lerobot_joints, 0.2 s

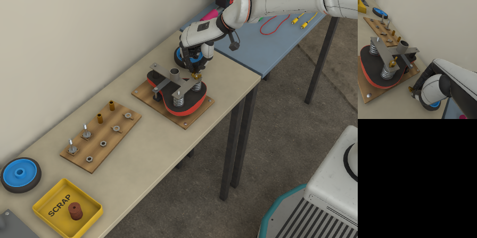R joints 4 17 106 33 34 -70, 686 54 35, 3 3 -100, 90 44 4, 0, tips 21 55 176, 23 76 178, 9 62 98, -14 57 87, -30 57 79. Torso joints 399. Base. Camera 54 965 1146, 38 -50 -78, -79 -61 0
{"j1.pos": 3.5, "j2.pos": 16.8, "j3.pos": 105.5, "j4.pos": 33.1, "j5.pos": 33.5, "j6.pos": -70.0, "grip.pos": 0, "thumb_x.pos": 20.9, "thumb_y.pos": 54.9, "thumb_z.pos": 176.4, "index_x.pos": 23.2, "index_y.pos": 75.7, "index_z.pos": 178.4, "middle_x.pos": 9.1, "middle_y.pos": 61.7, "middle_z.pos": 98.0, "ring_x.pos": -13.5, "ring_y.pos": 57.0, "ring_z.pos": 87.2, "little_x.pos": -29.8, "little_y.pos": 56.7, "little_z.pos": 78.6, "t1.pos": 399.4, "forward.pos": 0.0, "left.pos": 0.0, "turn_left.pos": 0.0}

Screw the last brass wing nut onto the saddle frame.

{"j1.pos": 2.7, "j2.pos": 13.7, "j3.pos": 104.5, "j4.pos": 25.2, "j5.pos": 34.7, "j6.pos": -59.0, "grip.pos": 0, "thumb_x.pos": 21.3, "thumb_y.pos": 60.4, "thumb_z.pos": 174.9, "index_x.pos": 23.7, "index_y.pos": 70.7, "index_z.pos": 176.8, "middle_x.pos": 9.1, "middle_y.pos": 61.7, "middle_z.pos": 94.0, "ring_x.pos": -14.5, "ring_y.pos": 58.0, "ring_z.pos": 84.2, "little_x.pos": -29.9, "little_y.pos": 57.7, "little_z.pos": 75.6, "t1.pos": 399.5, "forward.pos": 0.0, "left.pos": 0.0, "turn_left.pos": 0.0}
